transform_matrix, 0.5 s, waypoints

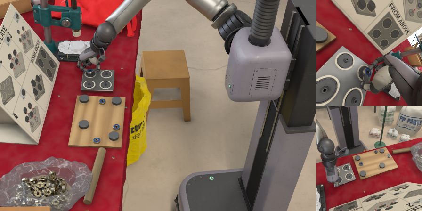R 563 -297 21, -16 5 -98, 92 -36 -17, 11, tips 15 23 91, 15 54 92, 5 37 52, -9 36 47. Base. Camera 586 1229 1322, -13 -71 -70, -99 14 4
matrix: 0.360 0.918 -0.165 0.563 0.933 -0.356 0.054 -0.297 -0.009 -0.173 -0.985 0.021; gripper: 0.011; thumb: 0.015 0.023 0.091; index: 0.015 0.054 0.092; middle: 0.005 0.037 0.052; ring: -0.009 0.036 0.047
base: 0.000 0.000 0.000

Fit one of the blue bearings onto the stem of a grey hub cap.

matrix: 0.361 0.933 -0.009 0.562 0.933 -0.361 -0.005 -0.296 -0.008 -0.007 -1.000 0.017; gripper: 0.000; thumb: 0.015 0.028 0.089; index: 0.016 0.048 0.089; ring: -0.009 0.035 0.047
